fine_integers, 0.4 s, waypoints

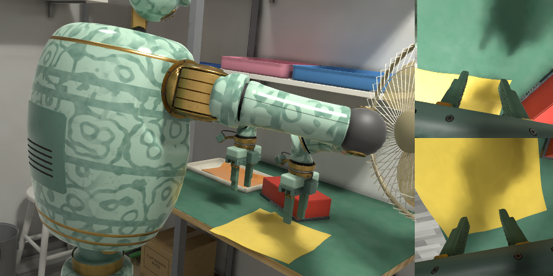R 426 -270 74, 0 1 -100, 100 -1 0, 50. L 462 -45 88, 0 -1 -100, 100 1 0, 50. Base. Camera -527 -875 519, 69 69 -22, 72 -69 8
42570,-27014,7360,-22282,-22014,-89,4972,46188,-4489,8753,22029,22282,-65,5031,0,0,0

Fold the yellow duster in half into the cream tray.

43466,-30289,7930,-21427,-22834,-89,4972,41276,-11232,7965,21415,22912,-118,5031,-1,1,-2
